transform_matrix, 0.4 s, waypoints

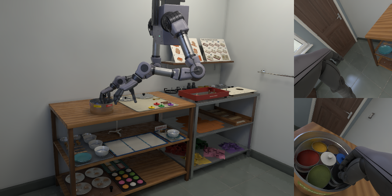R 448 -266 64, 9 3 -100, 100 0 9, 4, tips 15 37 123, 21 57 126, 5 56 125, -12 42 56, -28 39 51. L 355 345 231, 0 0 -100, -100 0 0, 96, tips 15 12 123, 26 -105 124, 5 -106 125, -16 -106 122, -40 -102 103. Base. Camera 538 1697 593, -22 -95 -24, -98 22 3
right matrix: -0.003 0.996 0.094 0.448 0.999 0.000 0.032 -0.266 0.032 0.094 -0.995 0.064; gripper: 0.004; thumb: 0.015 0.037 0.123; index: 0.021 0.057 0.126; middle: 0.005 0.056 0.125; ring: -0.012 0.042 0.056; little: -0.028 0.039 0.051
left matrix: 0.000 -1.000 0.001 0.355 -1.000 0.000 -0.001 0.345 0.001 -0.001 -1.000 0.231; gripper: 0.096; thumb: 0.015 0.012 0.123; index: 0.026 -0.105 0.124; middle: 0.005 -0.106 0.125; ring: -0.016 -0.106 0.122; little: -0.040 -0.102 0.103
base: 0.000 0.000 0.000

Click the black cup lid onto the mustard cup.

right matrix: -0.003 0.997 0.083 0.449 1.000 0.000 0.031 -0.265 0.031 0.083 -0.996 0.076; gripper: 0.000; thumb: 0.018 0.060 0.114; index: 0.020 0.042 0.120; middle: 0.005 0.044 0.119; ring: -0.012 0.043 0.056; little: -0.027 0.040 0.051
left matrix: 0.000 -1.000 0.000 0.353 -1.000 0.000 0.000 0.346 0.000 0.000 -1.000 0.232
